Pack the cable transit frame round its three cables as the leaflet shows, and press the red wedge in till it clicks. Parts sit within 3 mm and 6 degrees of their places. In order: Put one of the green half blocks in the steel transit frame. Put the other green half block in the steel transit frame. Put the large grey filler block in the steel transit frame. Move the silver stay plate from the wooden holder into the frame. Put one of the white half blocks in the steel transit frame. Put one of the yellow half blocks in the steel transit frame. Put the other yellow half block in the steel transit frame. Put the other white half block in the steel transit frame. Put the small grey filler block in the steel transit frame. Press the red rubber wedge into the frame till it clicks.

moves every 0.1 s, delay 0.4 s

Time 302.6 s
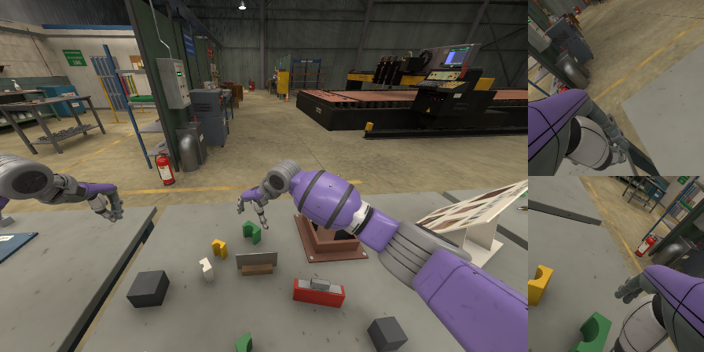C531 R485610359500600500425500566091t515494624i523599625m507600625r490540566e560571297 L390590342500600500505500400000t515456624i524447626m506449625r490459560e375554245 E495531

Rt500500499
Rt500502499
R501500500t500503500
Rt500504500
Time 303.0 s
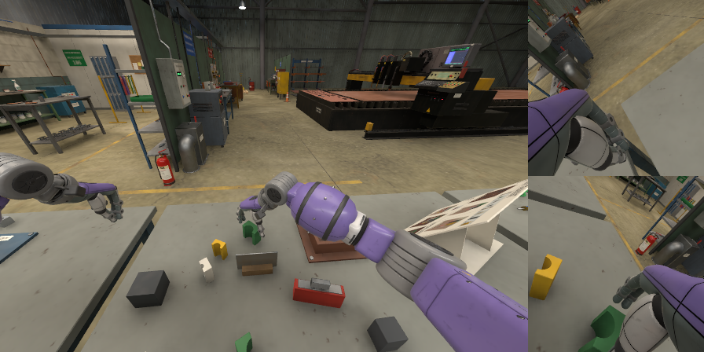C531 R484616358500600500425500566081t515497625i523593625m507593625r490540566e560574296 L390590342500600500505500400000t515456624i524447626m506449625r490459560e375554245 E495531

Rt500504501i500497500m500497500r500500499
Rt500501500i501500500m500499500r499500500
Rt499503500i500496500m500495500r499500500
Rt499501499i500496500m500495500r500500501
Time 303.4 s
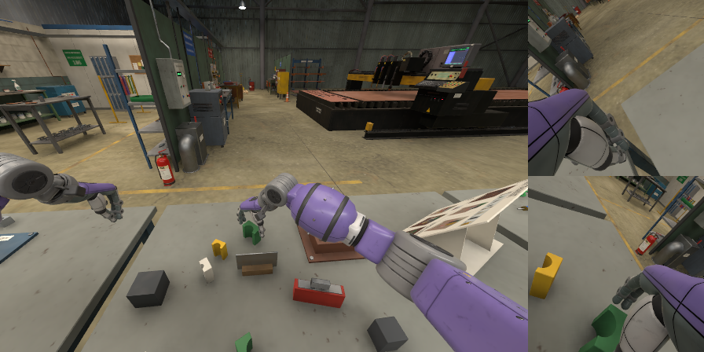C531 R484616358500600500425500566077t515500625i523592626m507593625r490540566e560574296 L390590342500600500505500400000t515456624i524447626m506449625r490459560e375554245 E495531

Rt500502500m500495500
Rt500503500i500496500m500495500r501500500
Rt500504500i500495500m500495500
Rm500495500
Rt500503500i500495500m500499500
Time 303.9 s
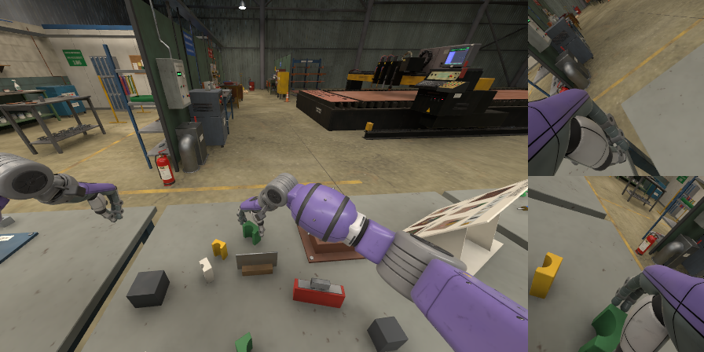C531 R484616358500600500425500566068t515503625i523587625m506586625r490540566e560574296 L390590342500600500505500400000t515456624i524447626m506449625r490459560e375554245 E495531

Rt500504500i500495500m500501500
Rt500504500i500499500
Rt500504500i500501500
Rt500506499i500496499m500495499
Rt501519498i499487499m500488498r500500497
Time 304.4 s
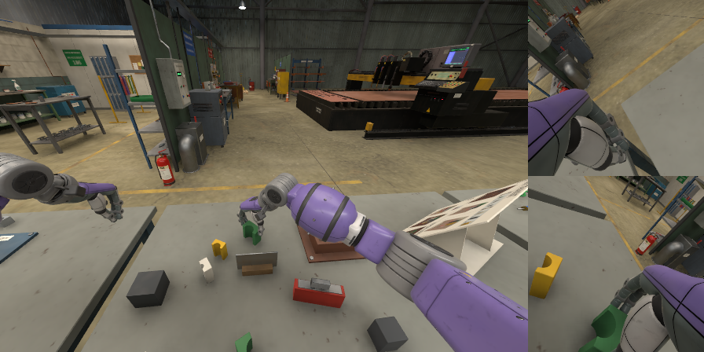C531 R484616358500600500425500566059t515508625i524582626m506583626r490540566e560574296 L390590342500600500505500400000t515456624i524447626m506449625r490459560e375554245 E495531

Rt502532494i498480497m499483496
Rt503534493i498481497m499484496r500500497
R500496500t503537491i498479496m499482495r500500497
R500490500i499479496
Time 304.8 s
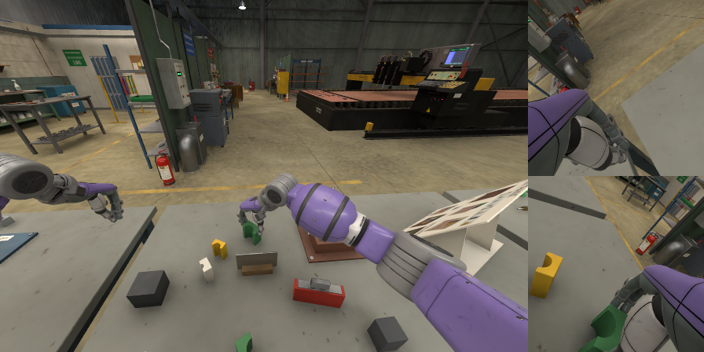C531 R484616358500600500425500566056t515511624i524581625m506582625r490540566e560574296 L390590342500600500505500400000t515456624i524447626m506449625r490459560e375554245 E495531

R501480501500506500500r500500497
R502470501500516500500r500500497
R506465501500523500500
R511467502500526500500r500501497
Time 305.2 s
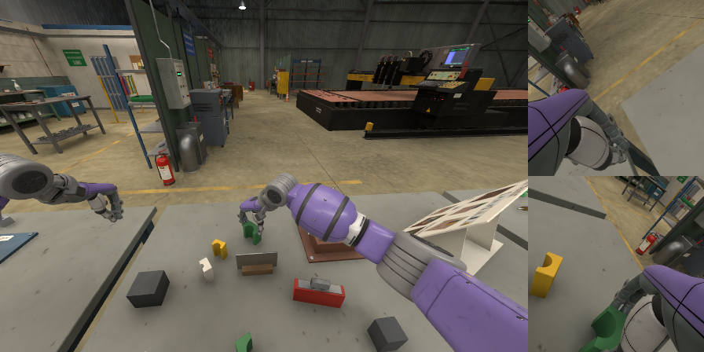C531 R484615358500600500425500566051t515512624i523579625m506579625r490540562e560573296 L390590342500600500505500400000t515456624i524447626m506449625r490459560e375554245 E495531

R517471504500526499500
R523476505500526499500e505488504
R528479506500527500500r499501499
R531485507500527500500
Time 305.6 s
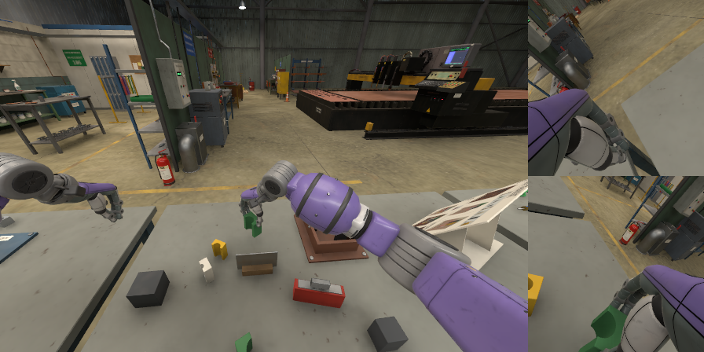C531 R486602359500600500444500583051t515512624i524579625m506579625r490540559e561569298 L390590342500600500505500400000t515456624i524447626m506449625r490459560e375554245 E495531

R532488507500527500500
R533492508500527499500
R534496508499526499500
R534498507499526500500
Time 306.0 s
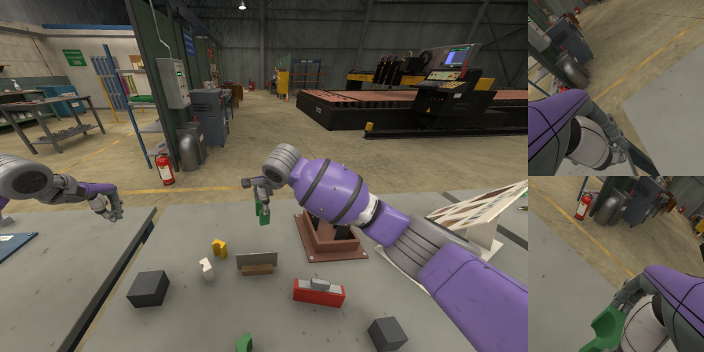C531 R497592361500600500481500598051t515512624i524579625m506579625r490542556e564566299 L390590342500600500505500400000t515456624i524447626m506449625r490459560e375554245 E495531

R535499507500526500500
R534500507500526499500e502496501
R534500508500526499500e501494502
R534500508500526499500
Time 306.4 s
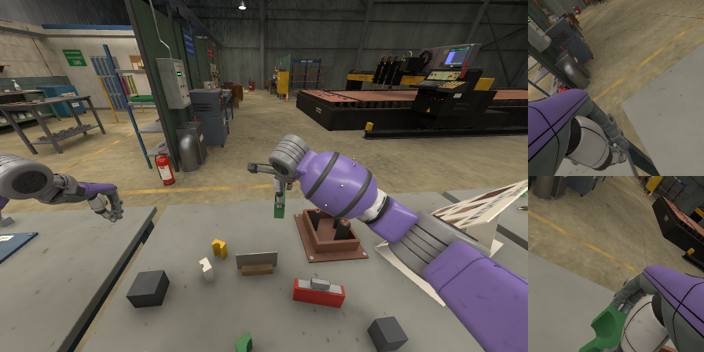C531 R512589364499600500522501597051t515513624i524579625m506579625r489542556e566565299 L390590342500600500505500400000t515456624i524447626m506449625r490459560e375554245 E495531

R535500508500527499500
R534500507500526500500
R534500507500526500500
R533500507500526499500
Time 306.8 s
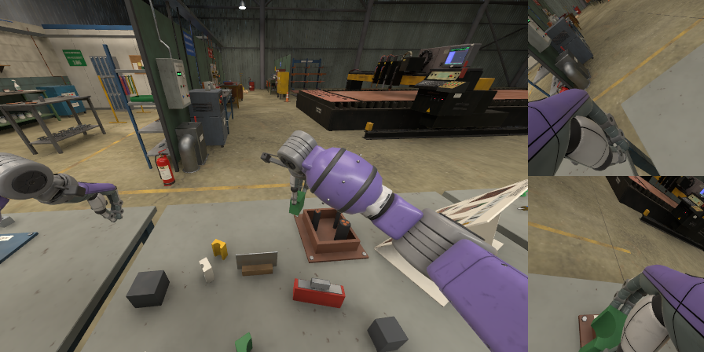C531 R527589368500600500559500581051t515513624i524579625m506579625r489542556e566563299 L390590342500600500505500400000t515456624i524447626m506449625r490459560e375554245 E495531

R533500507500526499500
R534499507500527500500
R530499507500523500500e492485506
R523500505500518499500e493486505
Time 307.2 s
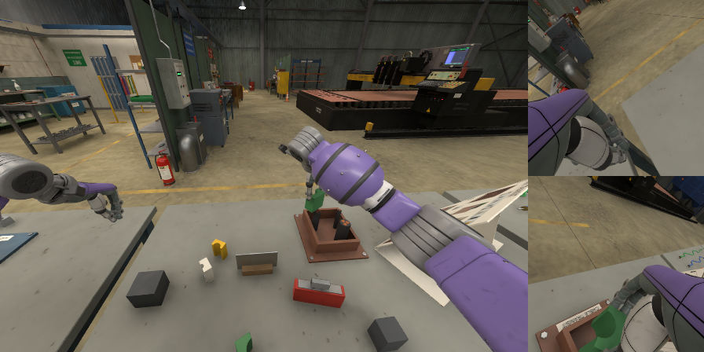C531 R542589371499600500586501551051t515513624i524579625m506579625r489542556e564561300 L390589342500600500505500400000t515456624i524447626m506449625r490459560e375554245 E495531

R515499503500512499500
R506500501500505500500
hold
hold
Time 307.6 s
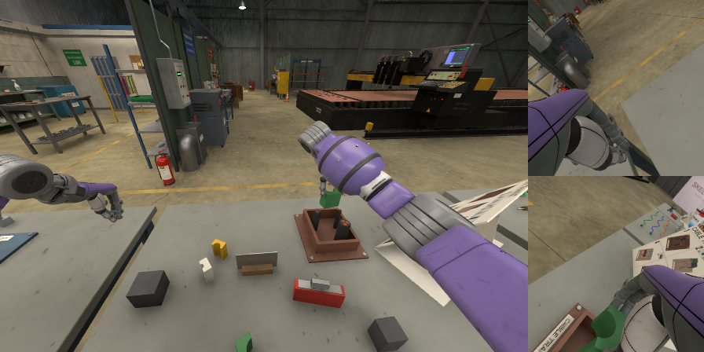C531 R556590374499600500599501516051t515513624i524579625m506579625r489542556e561556303 L390590342500600500505500400000t515456624i524447626m506449625r490459560e375554245 E495531

R500500500500500499500
hold
R499499500
hold
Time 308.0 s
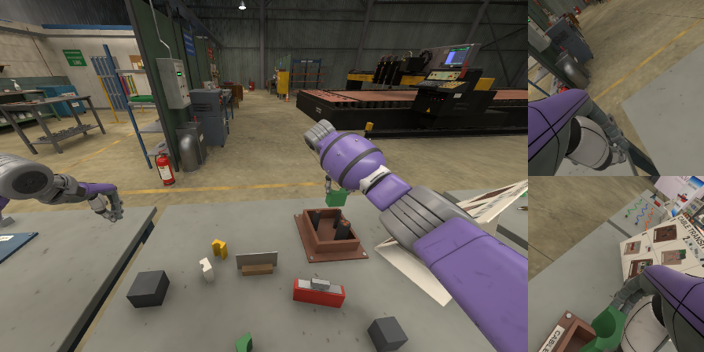C531 R559590375499600500600501509051t515513624i524579625m506579625r489542556e560555303 L390590342500600499505500400000t515456624i524447626m506449625r490459560e375554245 E495531

hold
R500499501
hold
R500499500
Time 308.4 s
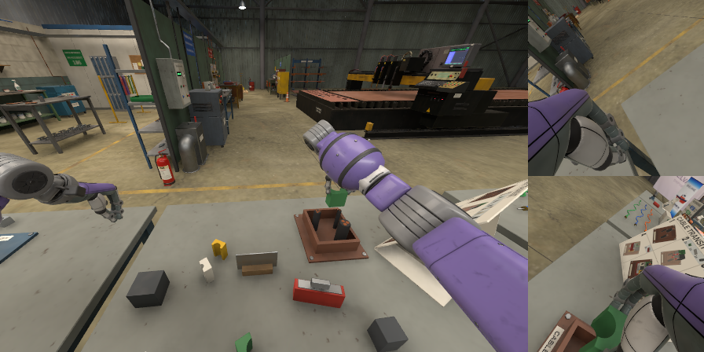C531 R558590375500600500600500508051t515513624i524579625m506579625r489542556e560555303 L390590342500600500505500400000t515456624i524447626m506449625r490459560e375554245 E495531

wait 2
B499500500
B490500500
B476500500
B462500500
B454499500
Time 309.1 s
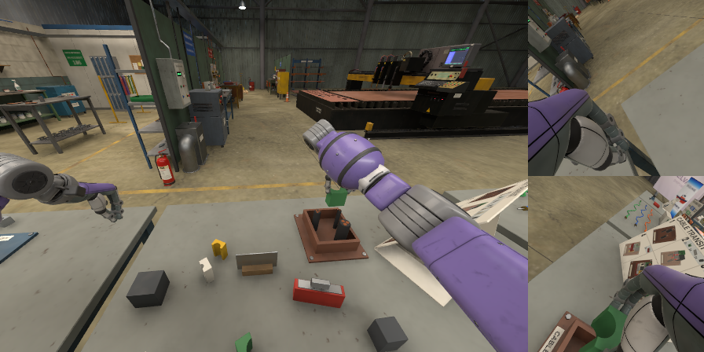C531 R558589375500600500600500508051t515513624i524579625m506579625r489542556e559555303 L390590342500600500505500400000t515456624i524447626m506449625r490459560e375554245 E495531

B453499501
B464500501
B479500500
hold
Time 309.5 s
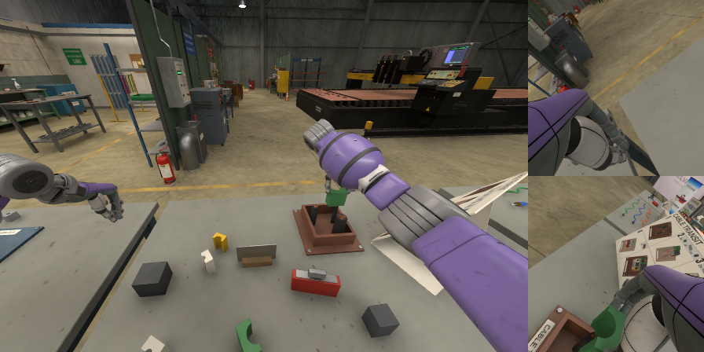C531 R559590375500600499600500508051t515513624i524579625m506579625r489542556e560555300 L390590341500600499505499400000t515456624i524447626m506449625r490459560e376554242 E495531

hold
hold
hold
hold
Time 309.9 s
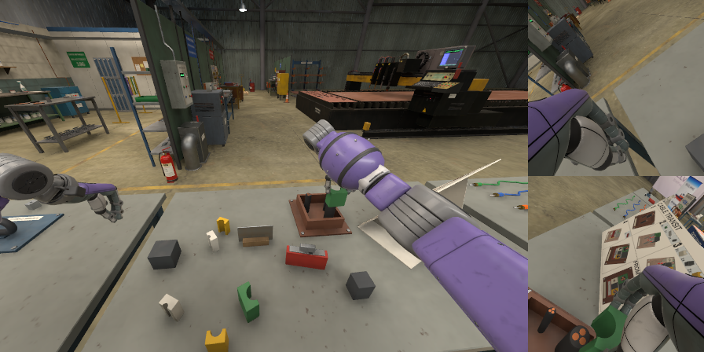C531 R558589375500600500600500509051t515513624i524579625m506579625r489542556e560555305 L390589342500600500505500400000t515456624i524447626m506449625r490459560e375554247 E495531

hold
hold
R501503501500501501500
R502505500
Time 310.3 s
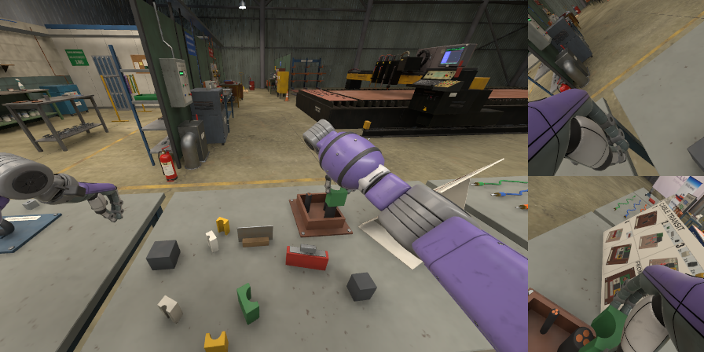C531 R558589375500600500600500508051t515513624i524579625m506579625r489542556e559555303 L390590342500600500505500400000t515456624i524447626m506449625r490459560e375554246 E495531

R502509500500501501500
R501513500
R500516501t504536491i498479496m500483496r500501500
R500519502
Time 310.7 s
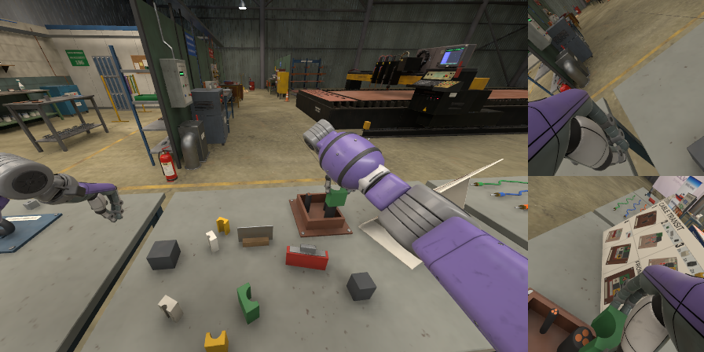C531 R559590375499600500600501508051t515513624i524579625m506579625r489542556e559555303 L390590342500600500505500400000t515456624i524447626m506449625r490459560e375554245 E495531

R499522501
R499524500
R500524501
R500525501
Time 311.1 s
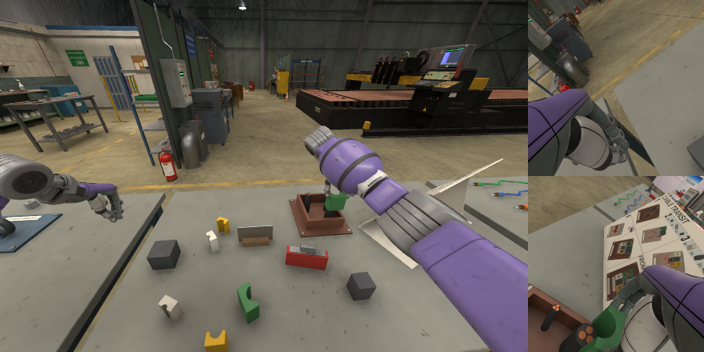C531 R559596375499600500600501507052t515512625i524579625m506579625r489543556e559558303 L390590342500600500505500400000t515456624i524447626m506449625r490459560e375554245 E495531

R500526501
R500523501
R499514500
R499504500
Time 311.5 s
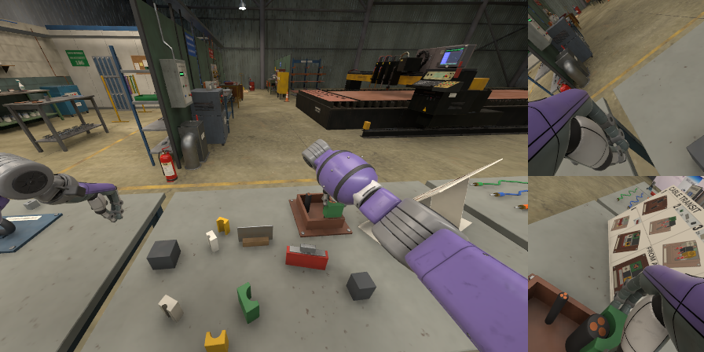C531 R559606376499600499600501507053t514512624i524579626m507580625r489543556e557562302 L390590342500600500505500400000t515456624i524447626m506449625r490459560e375554246 E495531

hold
hold
R500501501t504529494i498484497m500486497
Rt501510499i499494499m500495499
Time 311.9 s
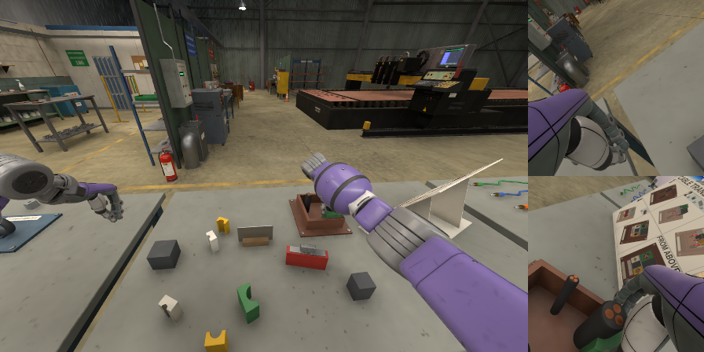C531 R559614375499600500600501507053t514511624i524579626m507580625r489543556e556565301 L390590342500600500505500400000t515456624i524447626m506449625r490459560e375554246 E495531

Rt500499500i500501500m500501500
Rt500499500i500502500
Rt500499500i500502500m500502500
Rt500499500i500502500m500503500
Rt501495500i500506500m500506500r500499501
Rt501492500i501512500m500512500r500499505
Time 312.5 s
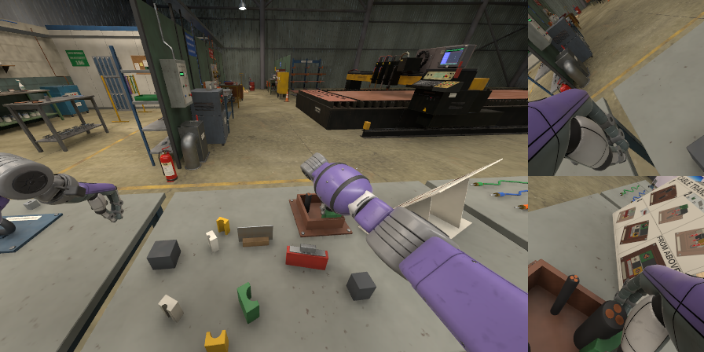C531 R559614375499600500600501507057t514509624i523581625m506581625r489543556e556565301 L390590342500600500505500400000t515456624i524447626m506449625r490459560e375554246 E495531

Ri501515500m500515500
Ri500507500m500513500r500499505
R500498500t500499500i499500500m500502500r500499505
R500486500i500497500m500496500
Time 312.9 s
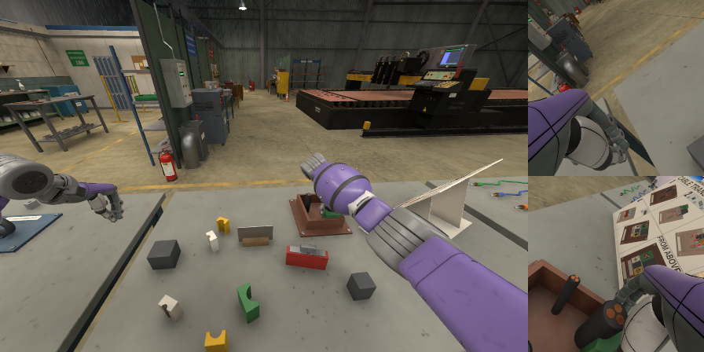C531 R559614376499600500600501507068t514504624i524587626m506587625r489542558e556565301 L390590342500600500505500400000t515456624i524447626m506449625r490459560e375554246 E495531

R500473500500499500500t500501500i500498500m500494500r501499503
R497461497500493500500
R493456493500485500500i500499500e526492497
R483461484500479500500e531496493
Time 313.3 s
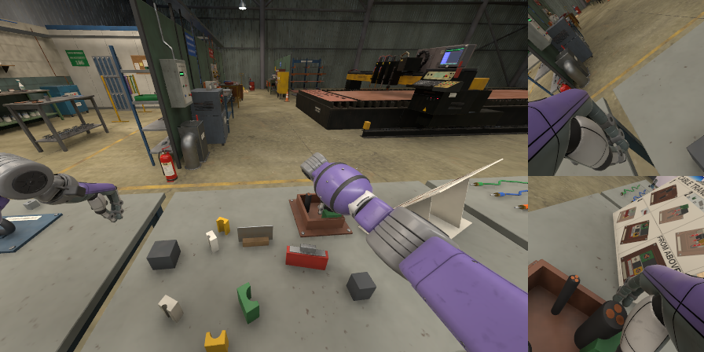C531 R559612375499600500600501507079t515500624i523594626m506596625r490541564e556564301 L390590342500600500505500400000t515456624i524447626m506449625r490459560e375554245 E495531

R474471474500476500500e533494491
R467484468499474500500e532492490
R464493464499474500500e526495490
R462499462499474500500e520496492
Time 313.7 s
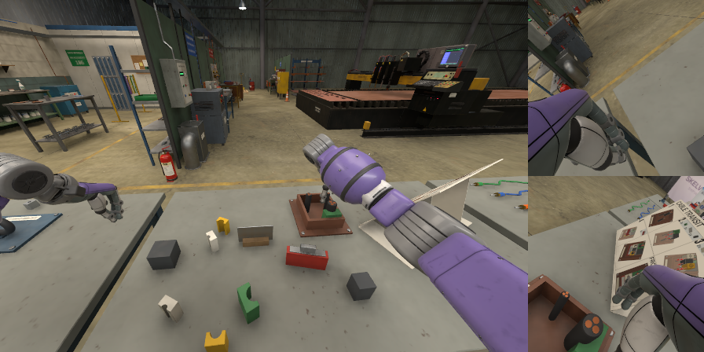C531 R555594372499600500596501527076t515501624i524592626m506592625r490540566e566561300 L390590342500600500505500400000t515456624i524447626m506449625r490459560e375554245 E495531

R462500463499473501500e518490494
R463501464498474501500e515483497
R462501462498473500500e511478499
R462500463499474500500e506482500
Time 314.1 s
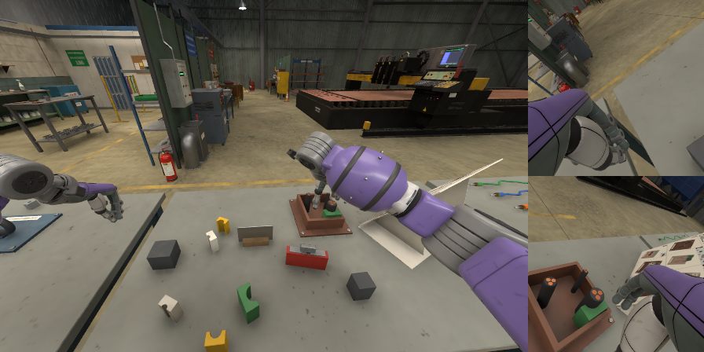C531 R540590357500600501579499562076t515501624i524592626m506592625r490540566e578559296 L390590342500600499505499400000t515456624i524447626m506449625r490459560e375554245 E495531

R462500464499474501500e500492501
R462501464499474501500e496500503
R461501464499474501500e492502504
R460501467499474500500e488502506
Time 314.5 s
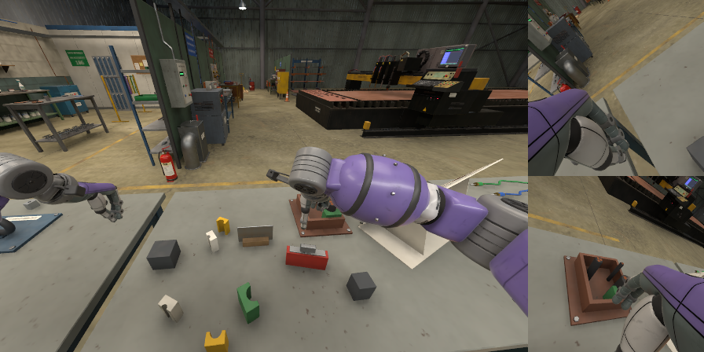C531 R524590341501600501548499588076t515501624i524592626m506592625r490540566e583551295 L390590342500600500505500400000t515456624i524447626m506449625r490459560e375554246 E495531

R458502471499474500500e484502508
R457507475499474501500e481506508
R456511476500474501500e480507508
R468519472500475500500
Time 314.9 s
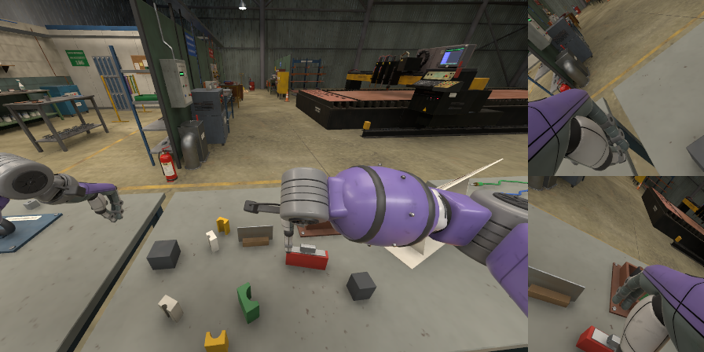C531 R507590325501600500510500599076t515501624i524592626m506592625r490540566e579552297 L390590342500600500505500400000t515456624i524447626m506449625r490459560e375554246 E495531

R480527468500476500500
R493528475499481501500e509521490
R500525484499486501500
R502515493500493501500
